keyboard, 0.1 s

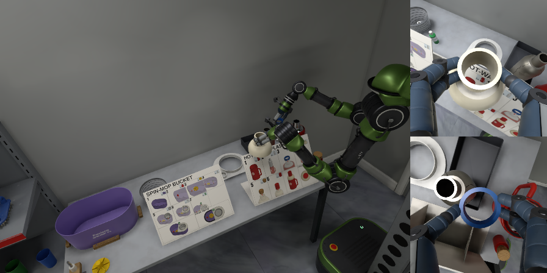R 328 901 1294, -23 94 25, 74 0 67, 50, tips 0 -33 144, 12 34 146, -12 34 146. L 174 801 1014, -55 65 53, 70 1 71, 49, tips 0 35 145, 12 -32 146, -12 -32 146. Base. Camera 1205, -8 60 80, 99 14 0

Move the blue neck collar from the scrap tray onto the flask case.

R> d21 r1 w5 x15 L> x15
